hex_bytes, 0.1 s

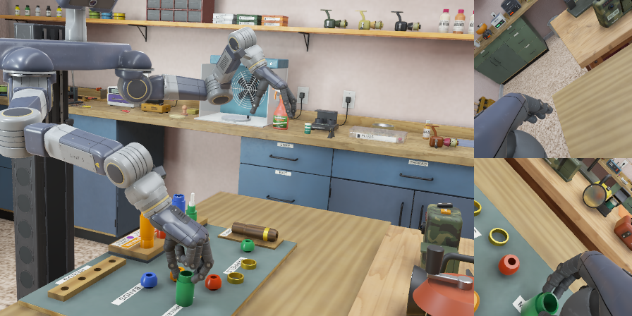R -72 435 917, 0 100 0, 99 0 -15, 21, tips 15 27 124, 24 62 125, 6 65 126, -10 40 61, -21 39 55. L 116 195 1551, -1 100 0, -95 -1 32, 96, tips 15 12 123, 21 -106 124, 4 -106 125, -13 -107 122, -28 -104 102. Base. Camera 511, 1 22 98, 100 -6 0

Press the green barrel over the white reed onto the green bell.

8228017B58038027E3EE58008008008008008008008008008008008007F98017ED800800800800800800000800800800800800800800800800800800800800800800800800800
